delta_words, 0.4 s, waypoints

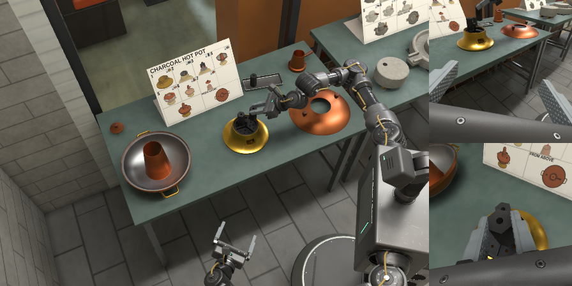R 110 1426 1123, -79 56 24, 29 -1 96, 28. L 22 1417 558, 34 20 92, 91 18 -38, 110. Base. Camera 1623, -4 83 55, 100 4 0

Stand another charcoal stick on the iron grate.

R left 36 down 14 near 33 ccw 3 close 28 L right 0 B500500500
